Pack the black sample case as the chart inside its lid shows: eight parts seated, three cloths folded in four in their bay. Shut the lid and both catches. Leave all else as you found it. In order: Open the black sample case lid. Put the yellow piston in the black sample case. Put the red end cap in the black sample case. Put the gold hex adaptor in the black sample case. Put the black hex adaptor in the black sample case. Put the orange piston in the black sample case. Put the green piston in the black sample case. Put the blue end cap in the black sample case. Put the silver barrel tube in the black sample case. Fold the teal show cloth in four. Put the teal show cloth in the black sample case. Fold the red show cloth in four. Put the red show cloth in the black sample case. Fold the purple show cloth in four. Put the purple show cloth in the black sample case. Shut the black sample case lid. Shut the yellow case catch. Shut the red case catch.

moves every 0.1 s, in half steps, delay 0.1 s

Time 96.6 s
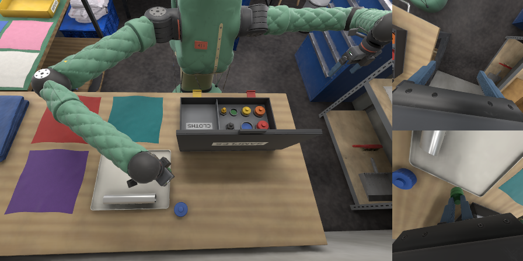C566 R478684290518597517432500573014e373643363 L667651390500600500598500521100e719653490

R429476545500528500500
R455482569500534500500
R481486583502536501500
R493490590502536501500
R500492594500536500500e464498551
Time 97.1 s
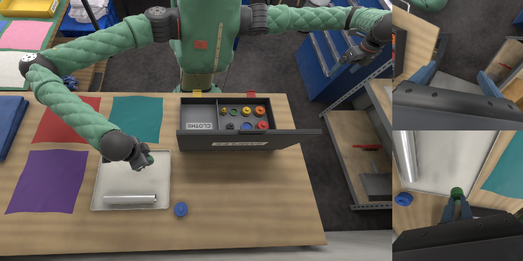C566 R463679303522597511455500589014e357643380 L667651391500600500598500521100e719653491

R504490594500536500500e463494553
R510490588501536498500
R517492583501536498500
R526494572503536499500
R536494566502536501500
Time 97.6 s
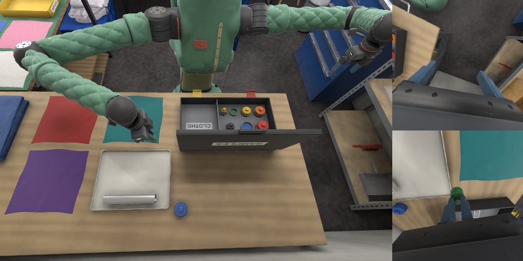C566 R465677326524597503486501599014e348642394 L667651391500600500598500521100e719652491

R547496556500536500500
R555496549501536498500
R563496540501536498500e526482462
R568498534500536500500e535474451
R575496530500536500500
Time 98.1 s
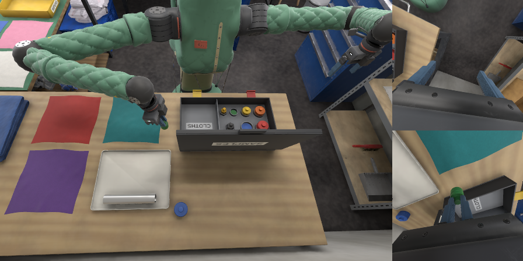C566 R477677340524597495519500598014e350640391 L667651390500600500598500521100e719652490

R574498528500534500500
R574496528501534498500
R573498529501536498500
R575498530498538499500e566468432
R574498528498536499500e573468431
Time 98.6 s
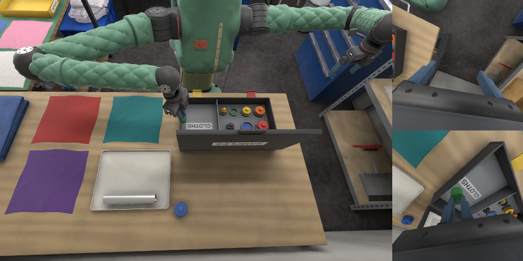C566 R497677347521597488549500587014e362634375 L667651390500600500598500521100e719652490

R576496529500536500500e579466429
R576496529501536498500e585470431
R574496528501536498500e589468435
R573498529501536498500e594466438
R571498529500536500500
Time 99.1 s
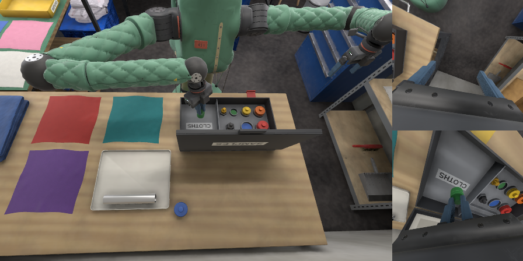C566 R517677354516597482575500566014e383624358 L667651390500600500598500521100e719652490

R571498529498536499500
R573498529498536499500
R573496529500536500500
R573496529501536498500e616466462
R573498529501536498500
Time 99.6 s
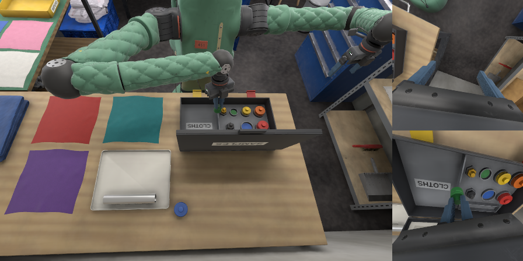C566 R537677361509597478592500538014e410615345 L667651390500600500598500521100e719652490

R572500531501536498500
R570508530500534500500
R561530525498530499500
R550554521498524499500
R527564513501514498500e561530481
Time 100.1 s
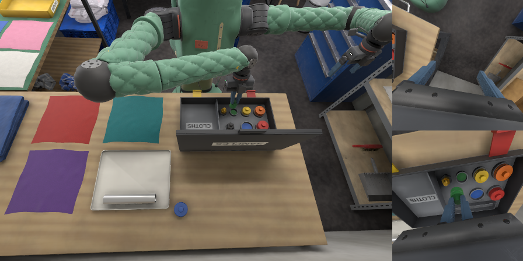C566 R556679368502597476600500508014e438608338 L667651390500600500598500521100e719652490

R506558506
R496542503
R496528503498500499500
R499510502
hold
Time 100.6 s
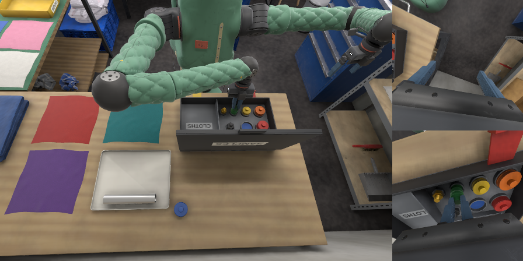C566 R559693370501597476600500502014e445614334 L667651390500600500598500521100e719652490

hold
hold
R498498503
R498500503
R499504502
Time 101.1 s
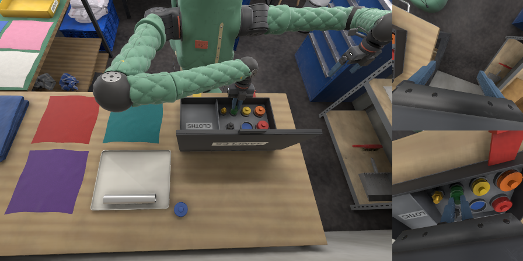C566 R559694370501597476600500502014e446614334 L667651390500600500598500521100e719652490

R497506501
R497506501
R499508502
R499510502
R499510502
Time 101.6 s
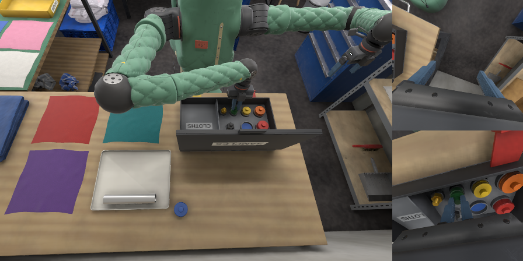C566 R559696370501597476600500502014e446616334 L667651390500600500598500521100e719652490

R498510503
R498510503
R497506501
hold
hold
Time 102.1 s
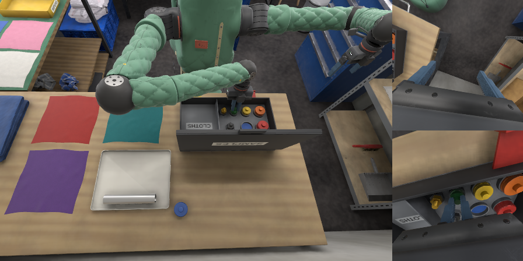C566 R559698370501597475600499502014e447617333 L667651391500600500598500521100e719652490

R499502502502500501511
R499498502
hold
hold
R496496503
hold
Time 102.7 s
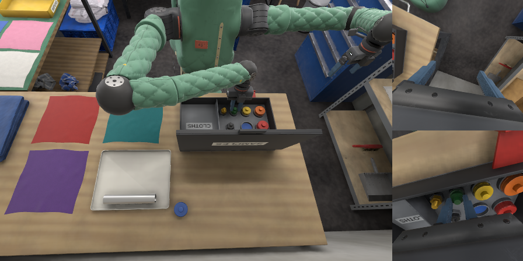C566 R559698370500597476600500502025e447617333 L667651390500600500598500521100e719652490

hold
hold
R499484502498500499512
R499466502
R496436500500500500500e491466511
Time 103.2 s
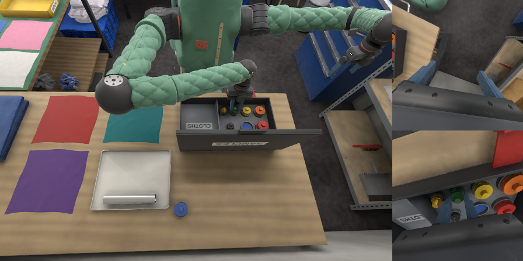C566 R559696370501597476600500502037e446617334 L667651390500600500598500521100e719652490

R488420498e477456517
R461426492
R429448483503498499500
R407472478504498500500
R397490474506498501500
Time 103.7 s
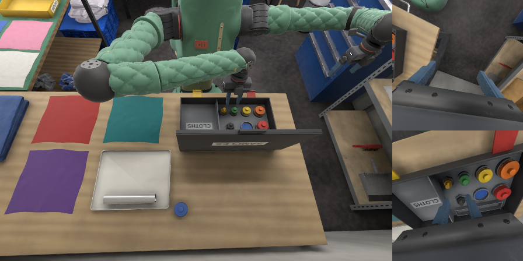C566 R550680367501597477600499503037e434609338 L667651391500600500598500521100e719652490

R399498475504496500500e385526534
R401498476504496500500e385524541
R401498476503498502500
R397498474505498503500
R399498475504498500500
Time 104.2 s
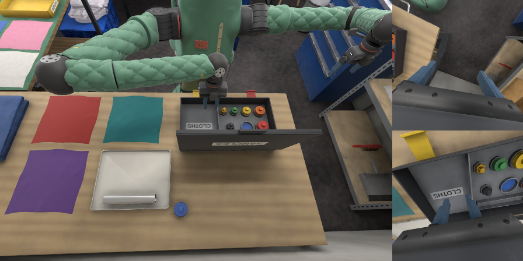C566 R524680361501598481600500505037e402615349 L667651391500600500598500521100e719652490

R397498474504496500500
R399498475503496502500e403530567
R399498475503498502500e407528572
R401498476504498500500e412534575
R399498475504498500500e415536578
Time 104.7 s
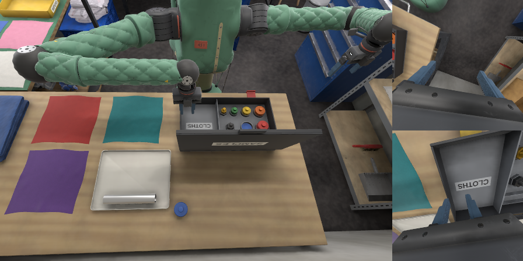C566 R498680354501599485600500508037e373623366 L667651391500600500598500521100e719652490

R396500473504498500500e422534582
R398498473503496502500
R401498467503496502500
R407498457504496500500
R420500442504496500500
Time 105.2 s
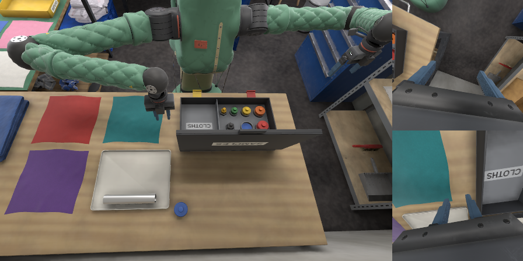C566 R472680346502599489599500511037e352633388 L667651391500600500598500521100e719652490

R432500425505494503500
R451502415505494503500e505504491
R468502406503494502500e517496473
R481500400502494501500e528492458
R489500397502492501500e533494450
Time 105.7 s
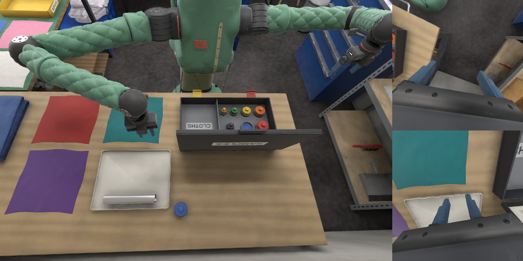C566 R458681324501600494599500516037e349636393 L667651390500600500598500521100e719652490

R492502399502492501500e537494447
R493502398502492501500e541496443
R493502398502494501500e544496442
R495500399502494501500e547494441
R500500399502494501500e553492438
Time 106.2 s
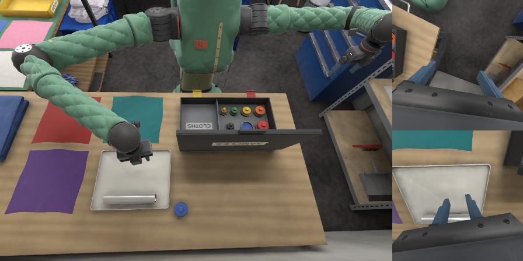C566 R456682297501600498597500523037e358635381 L667651390500600500598500521100e719652490

R507500401500494500500
R523502403500494500500
R540502408500494500500
R560504421499496502500e584494423
R577502433499498502500e590490425
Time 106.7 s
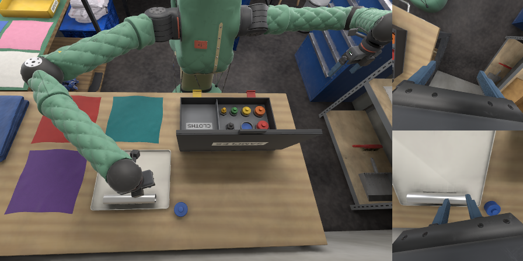C566 R462683272501600500596499528037e372634365 L667651390500600500598500521100e719653491

R589502447e589494431
R595502457e589500435
R595504462e588502442
R590506466e589504444
R575512473e577508454
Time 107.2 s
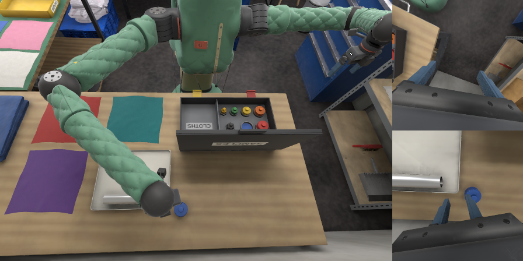C566 R485685259500600500596500528037e393632350 L667651390500600500598500521100e719653491

R554520482e554514469
R532522493e538514478
R515518497
R504508500
hold
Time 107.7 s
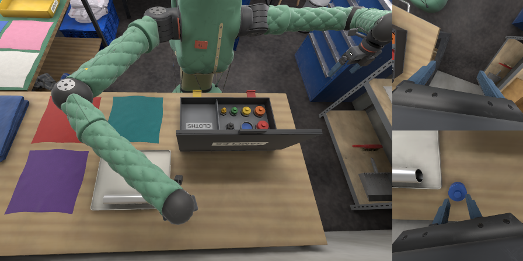C566 R496690255500600500596500528037e404633343 L667651390500600500598500521100e719652490

hold
R496502503
R496510503
R497522501
R497528501
R499530502
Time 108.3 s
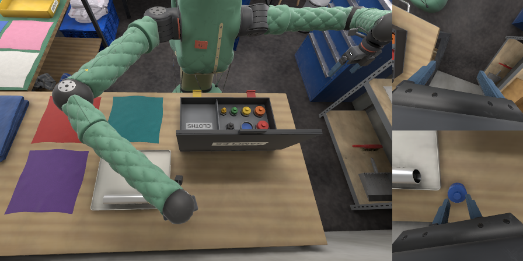C566 R496692255500600500596500529037e404635343 L667651391500600500598500521100e719652491

R499524502
R499516502
R497508501
hold
hold
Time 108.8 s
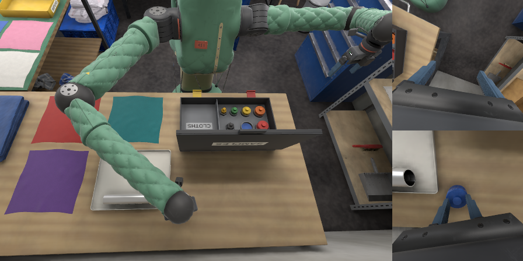C566 R496699255500600500596500529037e403638343 L667651390500600500598500521100e719652491

hold
R499498502500498500492
hold
hold
R496496503500500500492
hold
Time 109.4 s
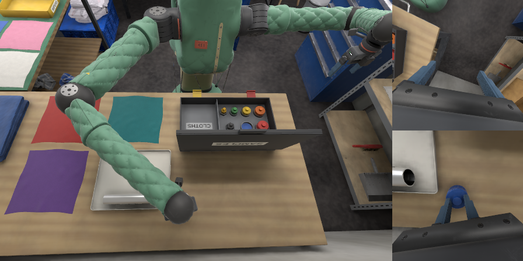C566 R496699255500600500596500529023e403638343 L667651390500600500598500521100e719652491

R497498501500500500492
R499498502
R499498502498500499492
hold
R497498501501500498492
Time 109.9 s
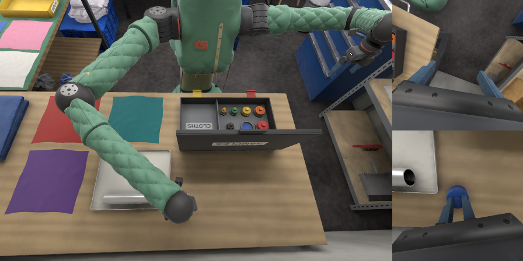C566 R495699255500600500596500529020e403638343 L667651390500600500598500521100e719652491

hold
R499498502
hold
R498490503
R496476503
R489452503e503480502
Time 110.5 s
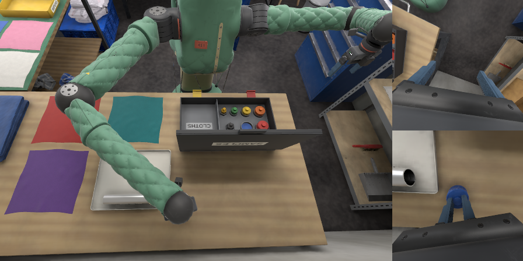C566 R495698255500600500596500529020e403638343 L667651390500600500598500521100e719652491

R480428507e500468504
R458426518e481470514
R431450530
R405474538500502500500
R400482540
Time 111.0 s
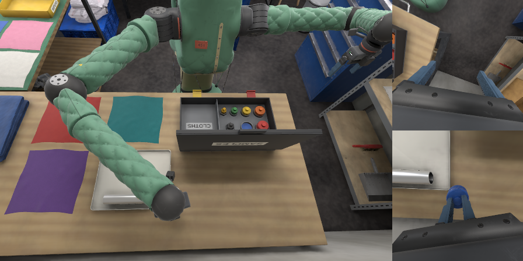C566 R487685259500600500596500529020e396632348 L667652390500600500598500521100e719653490

R404484545e432502547
R412486551e436500549
R420486565e432502556
R433486579500504500500e433508559
R449486591500506500500e437506559
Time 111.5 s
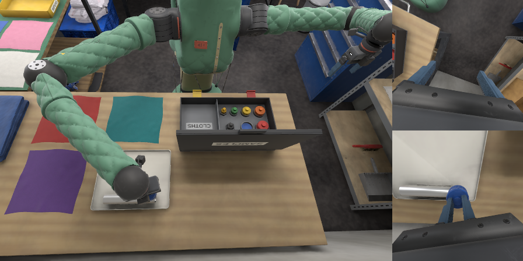C566 R463681271500600500596500529020e375632363 L667651391500600500598500521100e719653491

R469490600502506501500e447506553
R488492603503506499500e458504545
R500494606503506499500
R505494606503508499500
R506494607502508501500
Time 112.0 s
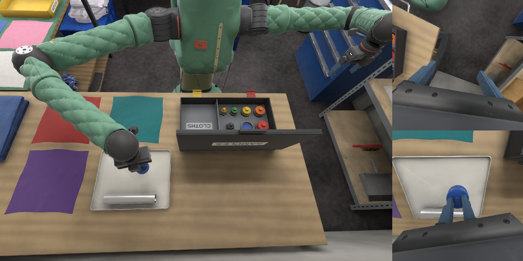C566 R456679296500600499597500523020e360633378 L667651391500600500598500521100e719653491

R507492610500508500500e471502539
R508492608501506498500e474500538
R509492606501508498500e479502534
R516494606503508499500e483502527
R534494599502508501500
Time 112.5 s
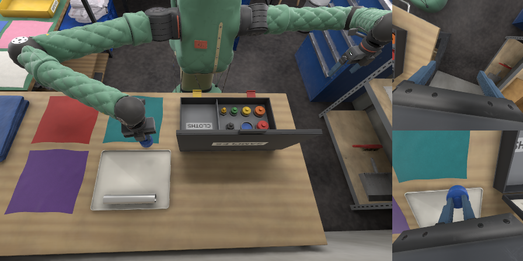C566 R458678324500600499599500517020e351634390 L667651391500600500598500521100e719653491

R554494588500506500500
R576494568501506498500
R593496547e551472434
R602498527503504499500
R605498513500504500500
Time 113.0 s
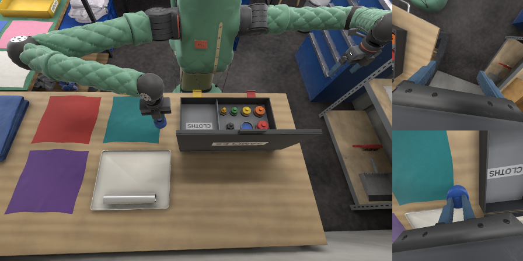C566 R473677343500600500599500511020e355631385 L667651391500600500598500521100e719652490

R605498509
R606496507501502498500e592470414
R603496505501504498500e592470421
R604496506e598474424
R604498506498502499500e601482426
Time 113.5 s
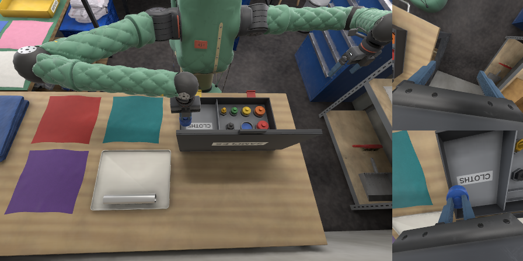C566 R501677346500600500600500508020e376622364 L667651390500600500598500521100e719652490

R603498505498502499500e602482433
R603496505e603482439
R602496507501504498500e605484444
R604496506e607486448
R602498507e609490453
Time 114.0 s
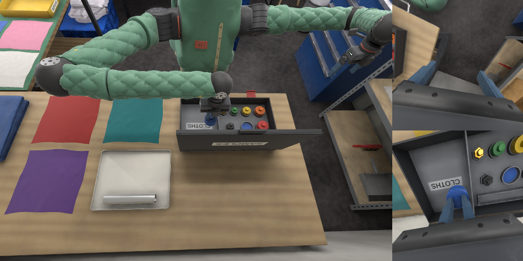C566 R529677347500600500600500506020e403616347 L667651390500600500598500521100e719652490

R602498507498502499500e610490459
R603496505498504499500
R603498505
R604500506
R593516506498502499500e601506476
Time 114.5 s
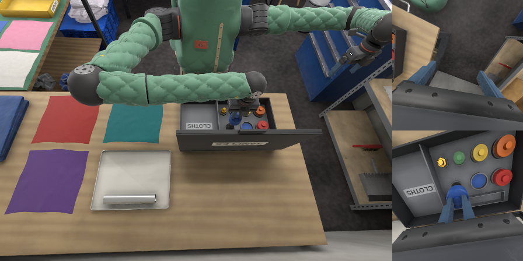C566 R557677348499600500600501503020e431613338 L667651390500600500598500521100e719652490

R577540506e590518479
R551558503499502497500e561532481
R521562500e536538486
R500552500
R496536503500500500500
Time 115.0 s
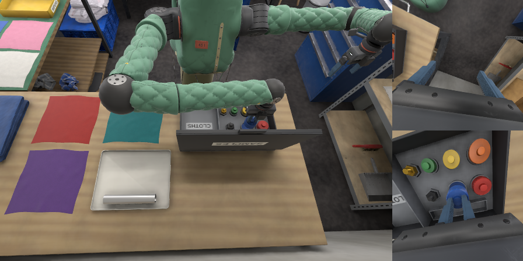C566 R574688349500600500600500501020e449617333 L667652390500600500598500521100e719652490

R496518503
hold
hold
hold
hold
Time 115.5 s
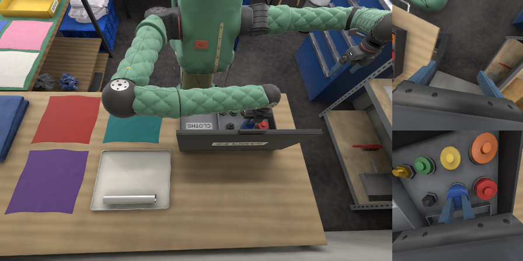C566 R574693349500600500600500502020e450620332 L667651391500600500598500521100e719652490

hold
R498500499
R498502499
R499504502
R498506503
R498508503
R497510501
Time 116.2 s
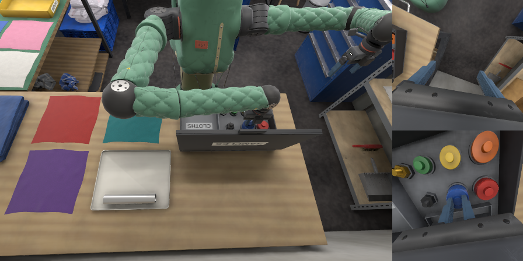C566 R574695349500600500600500502020e450621332 L667651390500600500598500521100e719652490

R497510501
R499510502
R499508502
R499504502
hold
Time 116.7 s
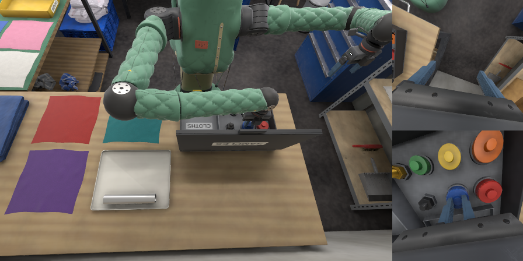C566 R574698349500600500600500502020e450623332 L667651390500600500598500521100e719652490

hold
R497500501500500500510
R497498501
hold
R499496502
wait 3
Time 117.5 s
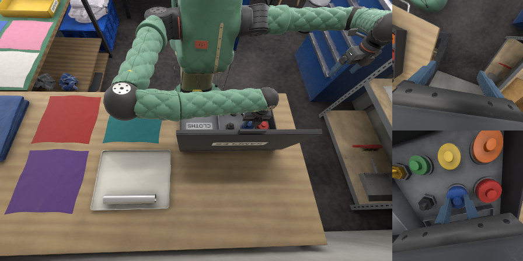C566 R574698349500600500600500501030e450623332 L667651390500600500598500521100e719652490

hold
R497482501500500500526
R496464503
R494436503e496472507
R485420503501498498500e489462512
R454428500500492500500
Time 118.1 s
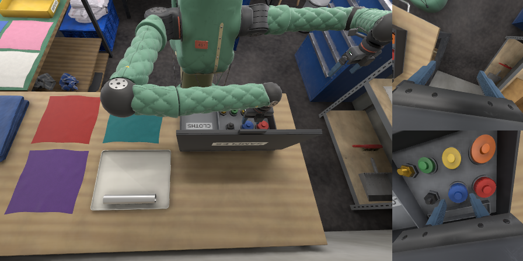C566 R573689349500600500600500502056e449619333 L667651390500600500598500521100e719652490

R421452497500484500500
R399476496500480500500
R392490497500480500500
R393496499500480500500e399516524
R393498499500480500500e398516530
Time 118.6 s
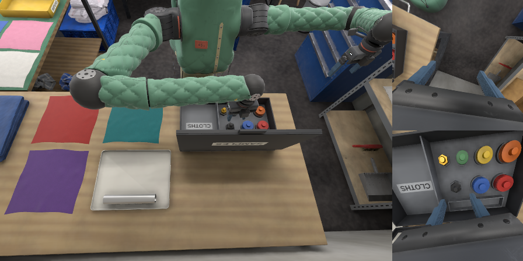C566 R551680348500600500599500516056e428616337 L667651390500600500598500521100e719652490

R393498499500478500500e400518535
R391498498500478500500e402524539
R392498497501480503500e403522542
R390498496501480503500e402522548
R394498498500480500500
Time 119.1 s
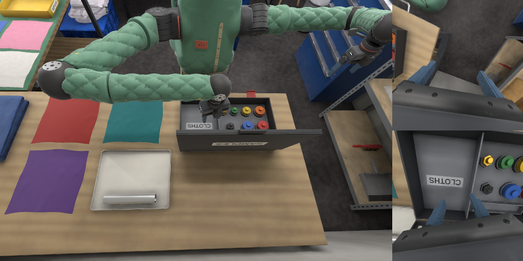C566 R524680347500600500594500535056e400620348 L667651390500600500598500521100e719652490

R391498498500480500500
R393498499500480500500
R394498498499480502500e414526567
R392498497499480502500e416526572
R394498498502478501500e421526575
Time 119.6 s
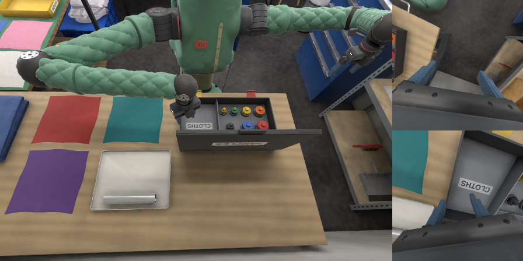C566 R496680346500600499586500551056e373627365 L667651391500600500598500521100e719652490

R392498497502478501500e424528579
R391500494500478500500e428528583
R396500485499478502500
R397500472499474502500
R409500454500472500500
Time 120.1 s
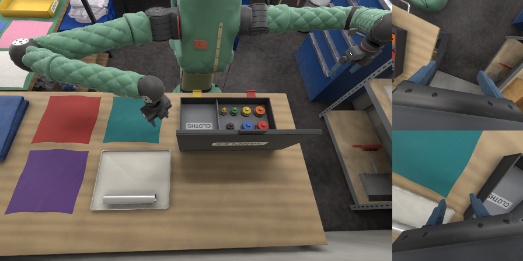C566 R468680343500600500573500568056e353635388 L667651391500600500598500521100e719652490

R421502437500470500500
R433502419499468502500
R451502408499468502500e508500486
R465502400499468502500e517496470
R473502400499468502500e526496457
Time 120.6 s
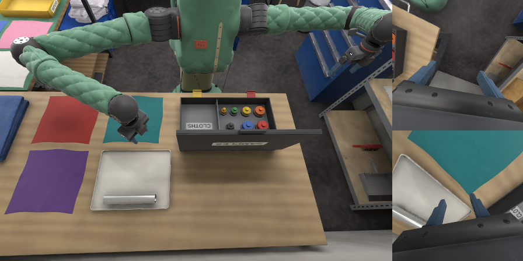C566 R451681323500600501552499586056e347639395 L667651390500600500598500521100e719652490

R476502395497468501500e528500454
R476504395498470499500e532500451
R477504398498470499500e535496451
R477502398497470501500
R478500396497470501500
